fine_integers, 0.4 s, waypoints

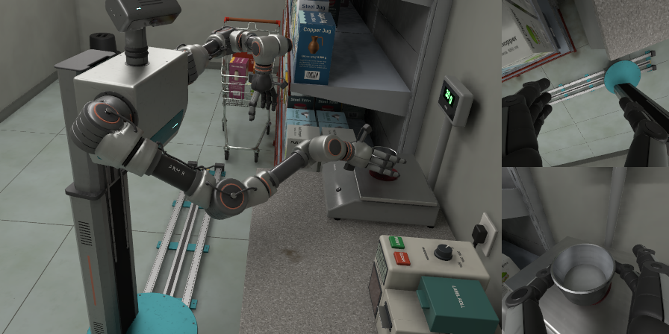R 773 211 169, 71 63 -30, 67 -74 2, 76, tips 0 -50 145, 23 78 145, 0 43 146, -23 78 145. L 327 392 186, 0 0 -100, -25 -97 0, 106, tips 0 63 145, 23 -61 146, 0 -60 146, -23 -61 146. Base. Camera 694 -1201 855, -21 85 -49, 96 27 5
77264,21051,16901,-20957,-8280,-15450,7550,0,-4999,14510,2303,7777,14513,0,4321,14633,-2303,7777,14513,32733,39237,18564,-31162,3888,-17,10578,0,6299,14490,2303,-6081,14630,0,-6049,14607,-2303,-6108,14626,0,0,0

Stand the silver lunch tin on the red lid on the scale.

78425,21709,14880,-20966,-8216,-15519,6053,0,-387,13319,2303,7769,14519,0,-2188,11450,-2303,7769,14519,32744,39247,18575,-31195,3768,-64,10562,0,6271,14460,2303,-6141,14646,0,-6057,14599,-2303,-6136,14638,15,-82,-8
